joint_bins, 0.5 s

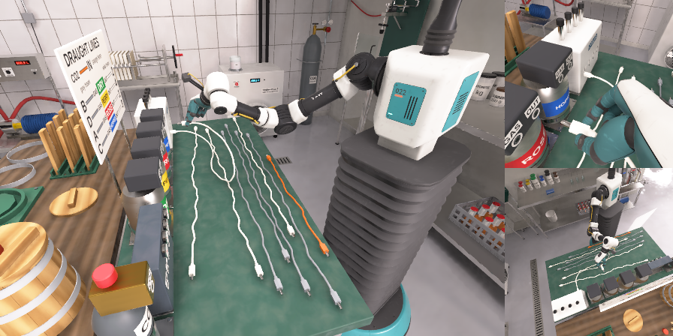R joints 31 41 90 -5 -100 105, 497 -600 1038, 50 -18 -85, -34 -94 -1, 5, tips 16 32 124, 16 58 125, 7 45 63, -10 43 56, -22 42 50. Torso joints 344. Base. Camera 842 306 1444, -49 -67 -56, -81 59 -1

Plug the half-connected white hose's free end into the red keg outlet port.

134 122 108 119 142 128 0 128 128 128 128 128 128 128 128 128 128 128 128 128 128 128 128 128 128 128
